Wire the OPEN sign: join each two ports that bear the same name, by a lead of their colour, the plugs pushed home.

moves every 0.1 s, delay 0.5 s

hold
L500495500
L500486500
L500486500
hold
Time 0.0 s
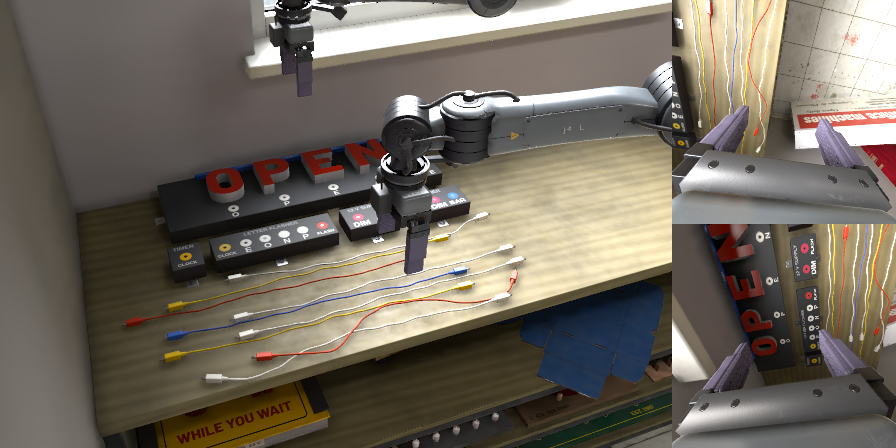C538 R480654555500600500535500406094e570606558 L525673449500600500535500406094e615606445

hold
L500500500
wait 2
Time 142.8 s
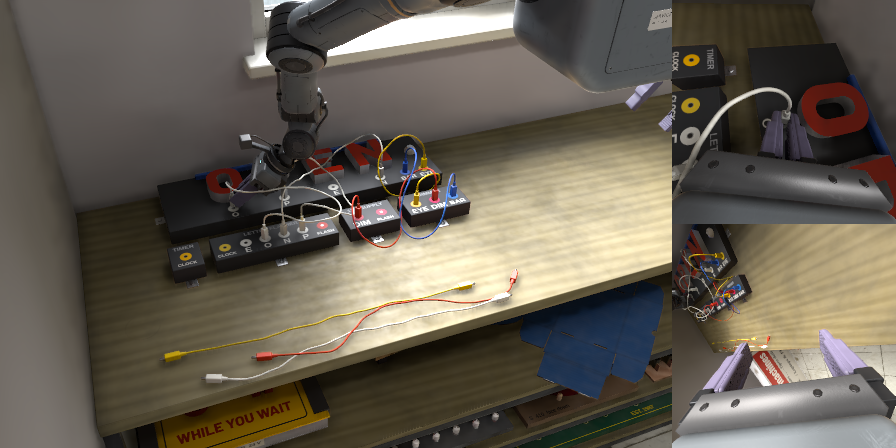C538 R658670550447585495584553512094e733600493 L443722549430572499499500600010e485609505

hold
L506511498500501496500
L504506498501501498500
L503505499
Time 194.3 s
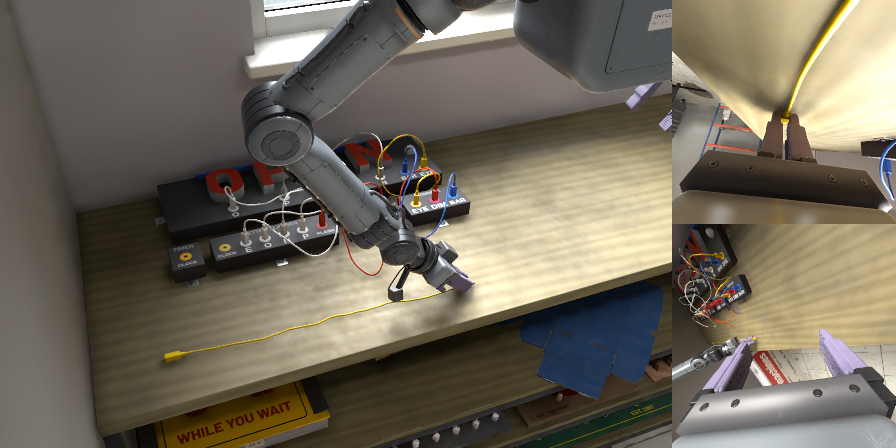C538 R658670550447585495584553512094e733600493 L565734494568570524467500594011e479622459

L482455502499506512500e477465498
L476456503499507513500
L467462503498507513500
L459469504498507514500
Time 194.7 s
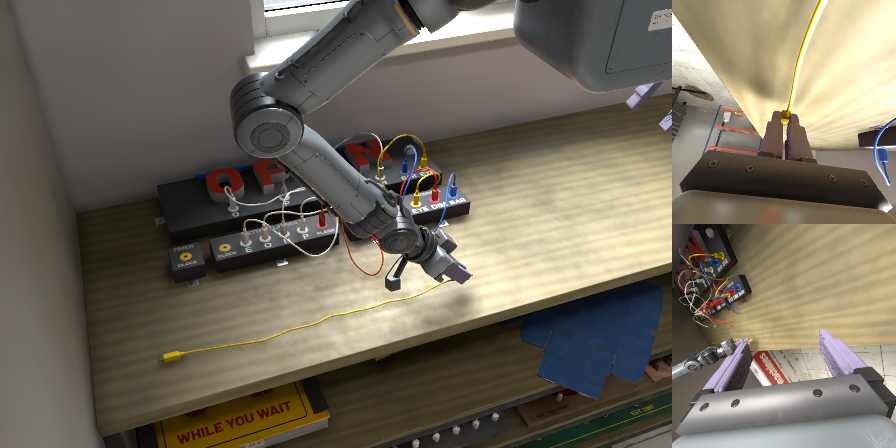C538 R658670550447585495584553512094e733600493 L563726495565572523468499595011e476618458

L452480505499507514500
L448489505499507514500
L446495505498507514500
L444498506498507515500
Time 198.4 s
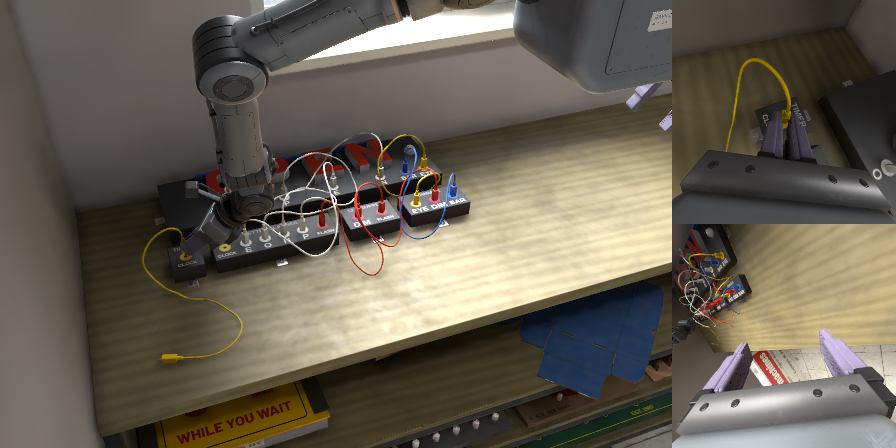C538 R658670550447585495584553512094e733601493 L424722507431571512517500599011e464600463

L515517500498502494500
hold
hold
L510511499500501496500
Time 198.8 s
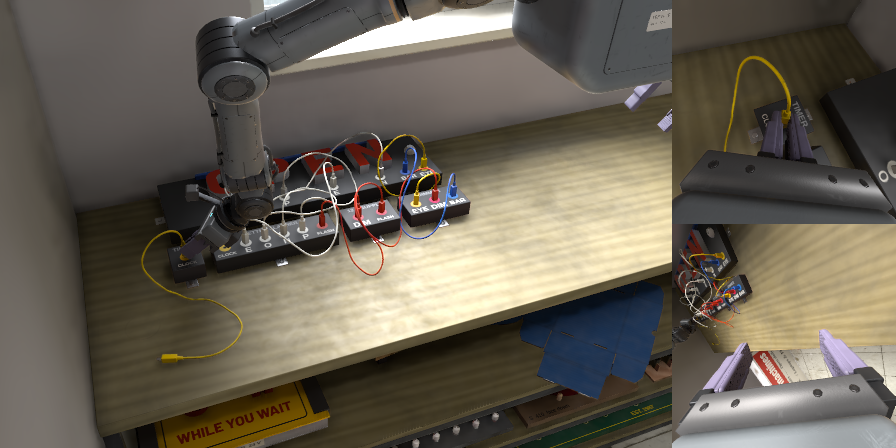C538 R657670550447585495584553512094e733601493 L424723507431571512517500598011e465602466

L506505499501500498500
L505504500
L505504500
hold
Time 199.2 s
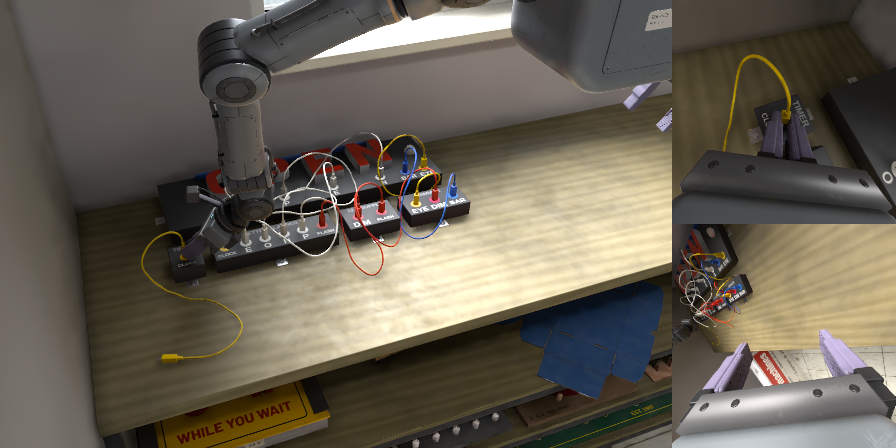C538 R656670550447585495584553512094e733600493 L424724507430571511517502598011e466603466

hold
L503502500500500499500
L501501500501500499510
L501500500501500499506
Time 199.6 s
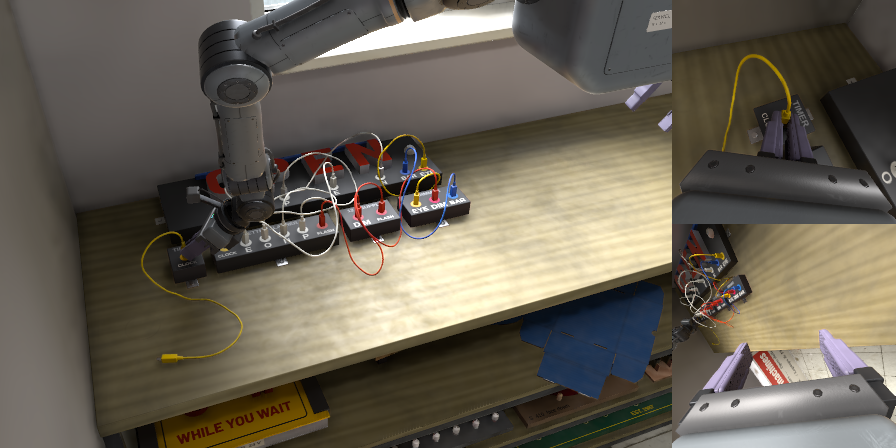C538 R657670550447585495584553512094e733601493 L424724507430570512517501599011e466602466

L501500500500500500500
hold
L502499500500500500504
L509489498
L518478497
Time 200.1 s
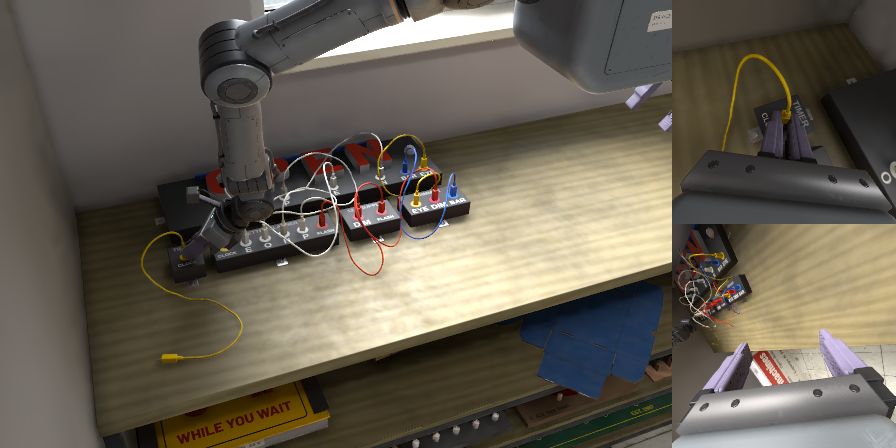C538 R658670550447585495584553512094e733601493 L423724507430571512517500599011e466602466

L520465496500498500500
L519457495500497501500
L511453490500496502500
L504457481500496502500
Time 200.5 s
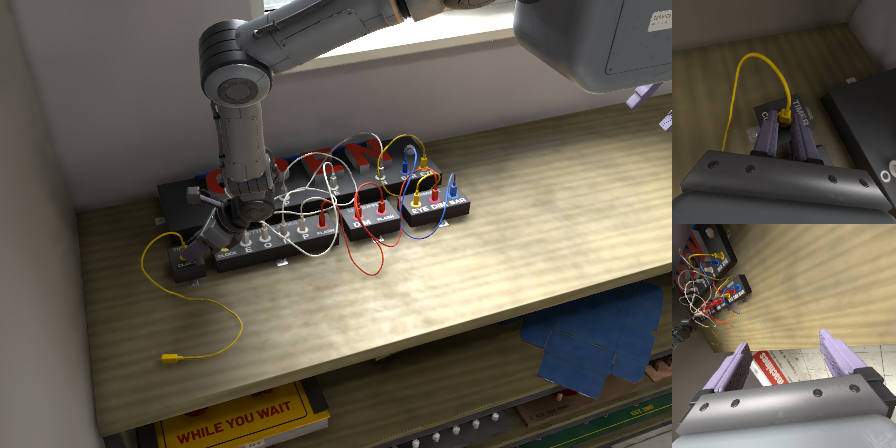C538 R658670550447585495584553512094e733601493 L424724507430571512517500599021e465602465

L495471467500496502500
L489488454500496502500
L488503448500495502500
L490512448500495502500
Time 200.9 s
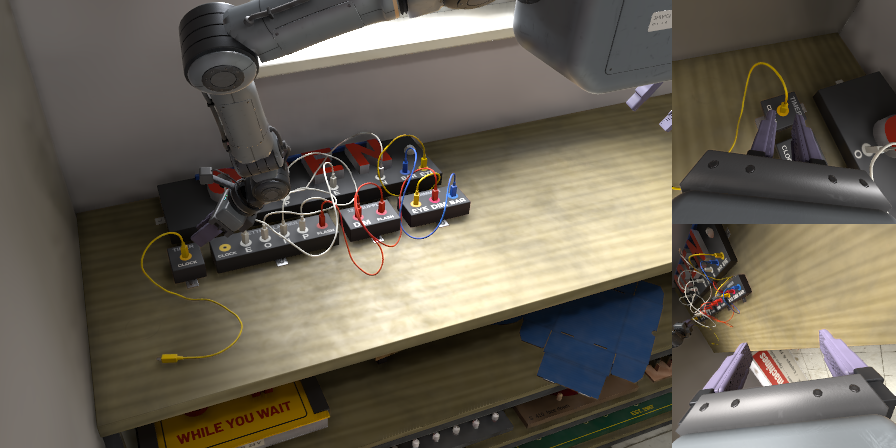C538 R658670550447585495584553512094e733601493 L432710506430570511515500599024e461592457

L494519451500496502500
L498525452500496502500
L501530455500496501500
L503532458500496501500e504523510
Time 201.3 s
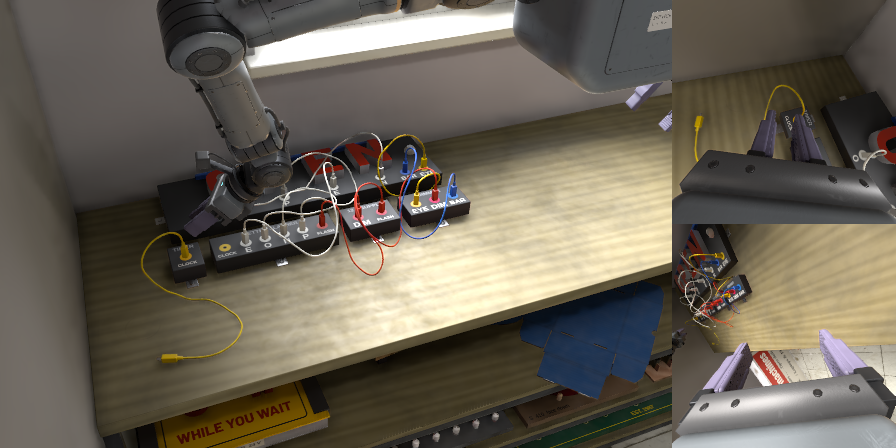C538 R658670550447585495584553512094e733601493 L431697492427569506509500600024e460581445

L504533460500496502500e506528512
L505531464500497502500e508528510
L505525470500498501500
L502517479500498500500
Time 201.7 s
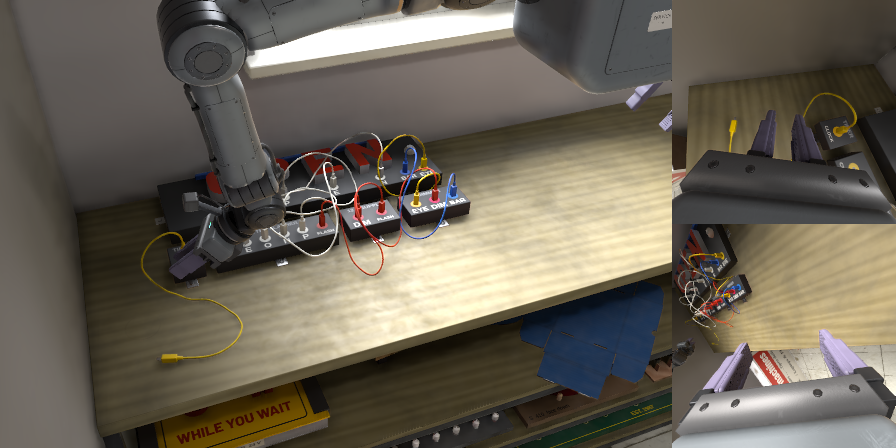C538 R658670549447585495584553512094e733601493 L428705470425566501502500600024e461583442

L501509490
L500503497
hold
hold
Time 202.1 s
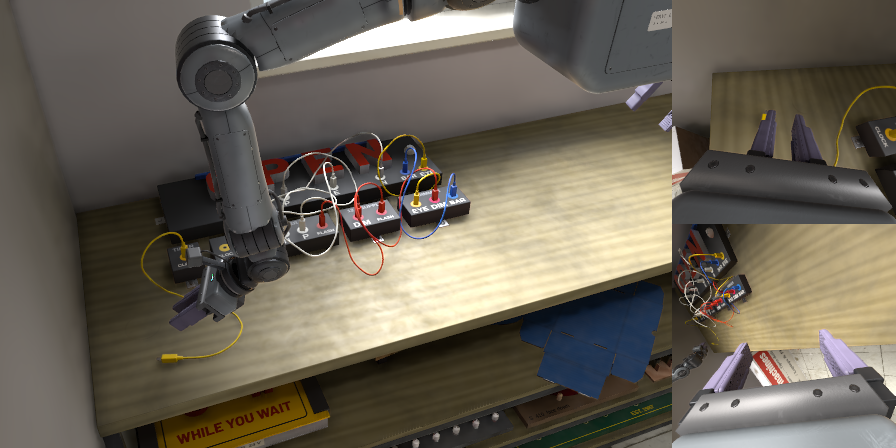C538 R658670550447585495584553512094e733600493 L430719453424565497496500600024e463594446

L494506500500500500493
L488512500
L488516500
L490517499500499500500
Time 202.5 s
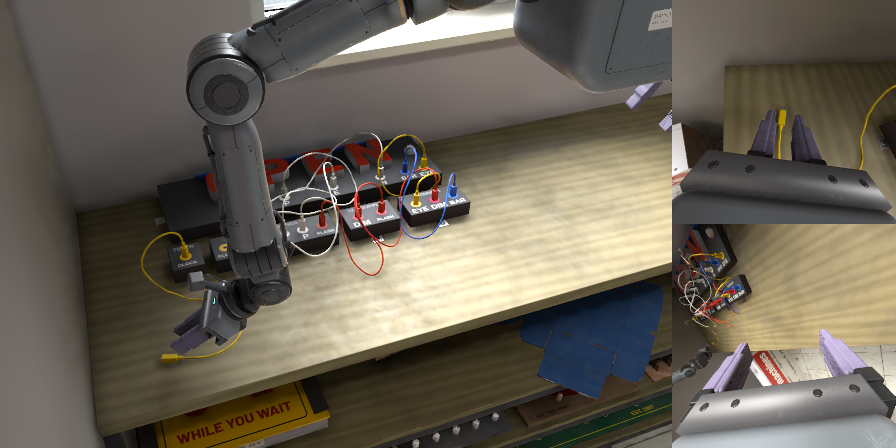C538 R658670550447585495584553512094e733600493 L431724447424564496495500600024e465599446

L494515499
L498511500
L500506500
hold
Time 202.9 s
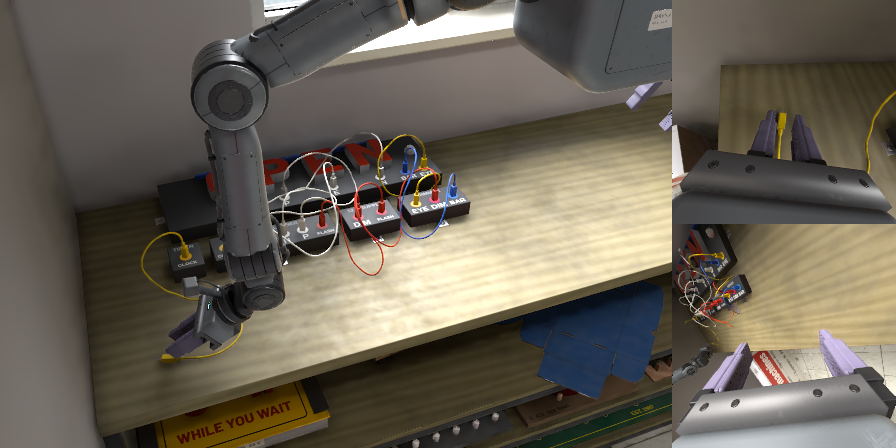C538 R658670550447585495584553512094e733600493 L427728447424564496495500600024e466601447

hold
L499499500500500500482
hold
L500500500
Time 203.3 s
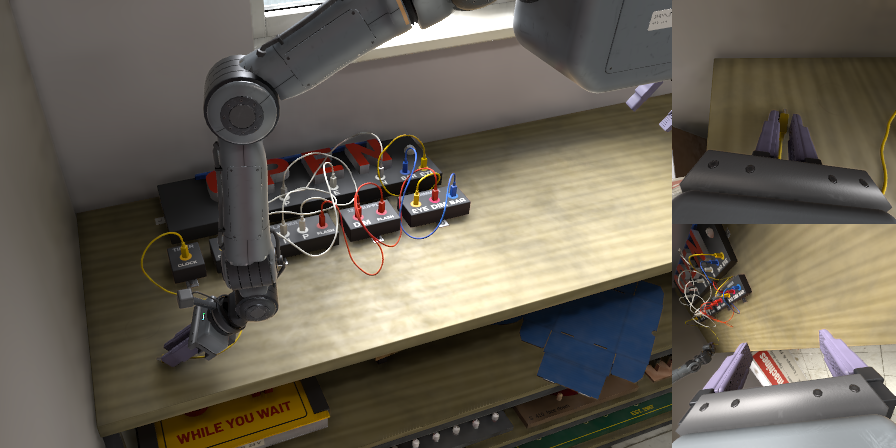C538 R658670550447585495584553512094e733600493 L425733447424564496494500600017e469607449

hold
hold
hold
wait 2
L501487502501499499500
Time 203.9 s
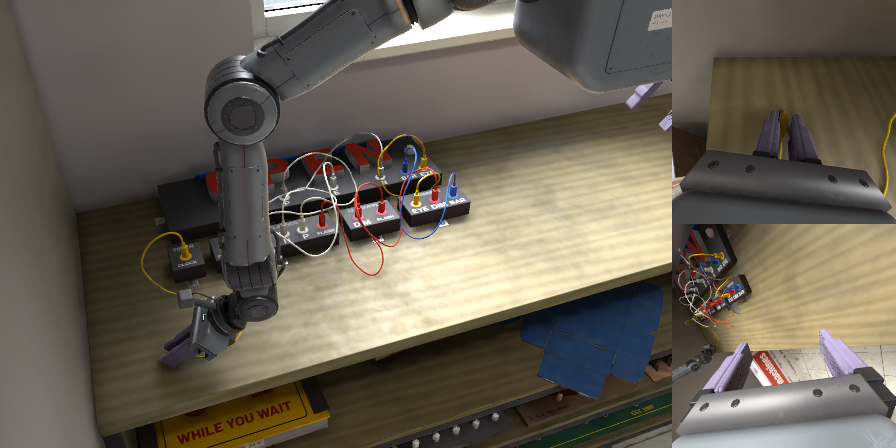C538 R658670550447585495584553512094e733600493 L425733447424565496494500600012e469608449

L502473504503498496500
L501466504506496492500
L502464504509494488500
L504464506510493486500
L505464509511493486500
L507465513511493486500
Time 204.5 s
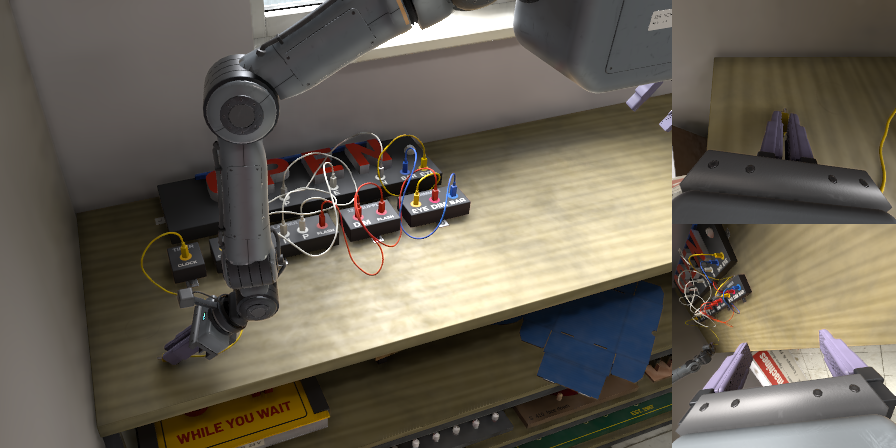C538 R658670550447585495584553512094e733600493 L426731447424565496493499600010e468605448

L509468516511493485500
L511473521511493485500
L513477526511493485500
L514484530511493486500
